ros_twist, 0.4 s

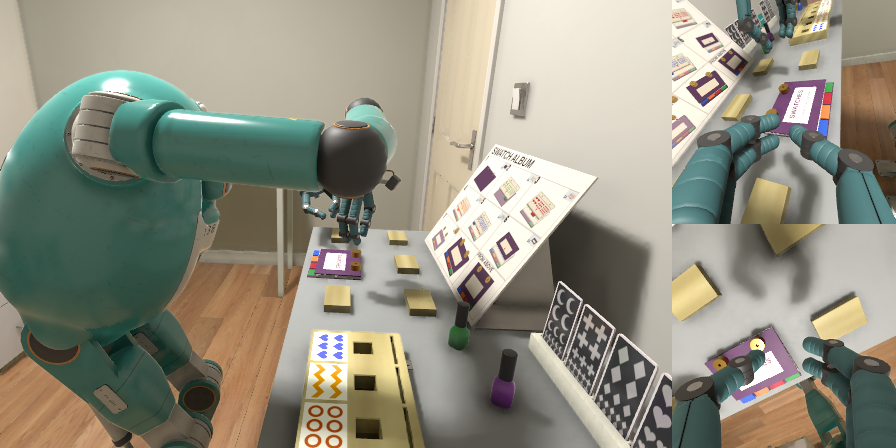R 450 -64 115, 0 -1 -100, -60 -80 1, 36, tips 0 -27 145, 12 26 147, -12 26 146. L 409 159 96, 26 -86 -44, -93 -10 -35, 8, tips 0 14 146, 12 -12 146, -12 -12 147. Base. Camera 294 -836 388, 13 94 -31, 99 -13 3

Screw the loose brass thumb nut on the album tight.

right_twist: {linear: {x: 0.000, y: -0.003, z: 0.003}, angular: {x: 0.00, y: 0.00, z: 0.00}}
right_gripper: {position: 0.036}
right_thumb: {thumb_x: 0.000, thumb_y: 0.000, thumb_z: 0.000}
right_index: {index_x: 0.000, index_y: 0.000, index_z: 0.000}
right_middle: {middle_x: 0.000, middle_y: 0.000, middle_z: 0.000}
left_twist: {linear: {x: 0.001, y: 0.010, z: 0.006}, angular: {x: 0.00, y: 0.00, z: 0.00}}
left_gripper: {position: 0.008}
left_thumb: {thumb_x: 0.000, thumb_y: 0.000, thumb_z: 0.000}
left_index: {index_x: 0.000, index_y: 0.000, index_z: 0.000}
left_middle: {middle_x: 0.000, middle_y: 0.000, middle_z: 0.000}
cmd_vel: {linear: {x: 0.000, y: 0.000}, angular: {z: 0.000}}
